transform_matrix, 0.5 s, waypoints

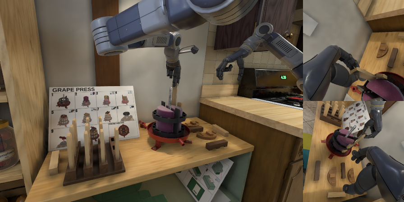R 387 -210 343, 0 0 -100, 50 87 0, 69, tips 15 4 124, 24 89 126, 6 88 125, -10 40 66, -21 39 59. L 541 4 295, 4 -1 -100, -75 66 -3, 7, tips 14 -34 124, 24 -55 126, 6 -56 125, -10 -43 56, -22 -42 51. Base. Camera -131 421 383, 90 -38 -23, -38 -92 4
right matrix: -0.868 0.496 0.002 0.387 0.496 0.868 -0.002 -0.210 -0.002 -0.001 -1.000 0.343; gripper: 0.069; thumb: 0.015 0.004 0.124; index: 0.024 0.089 0.126; middle: 0.006 0.088 0.125; ring: -0.010 0.040 0.066; little: -0.021 0.039 0.059
left matrix: -0.655 -0.755 0.038 0.541 -0.755 0.655 -0.007 0.004 -0.020 -0.034 -0.999 0.295; gripper: 0.007; thumb: 0.014 -0.034 0.124; index: 0.024 -0.055 0.126; middle: 0.006 -0.056 0.125; ring: -0.010 -0.043 0.056; little: -0.022 -0.042 0.051
base: 0.000 0.000 0.000

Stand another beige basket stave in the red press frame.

right matrix: -0.868 0.496 0.002 0.387 0.496 0.868 -0.003 -0.210 -0.003 -0.001 -1.000 0.343; middle: 0.006 0.089 0.125; little: -0.021 0.039 0.060
left matrix: -0.655 -0.754 0.038 0.541 -0.755 0.656 -0.007 0.004 -0.020 -0.034 -0.999 0.245; gripper: 0.000; thumb: 0.016 -0.052 0.117; index: 0.021 -0.044 0.121; middle: 0.006 -0.048 0.122; ring: -0.011 -0.042 0.056; little: -0.021 -0.042 0.051
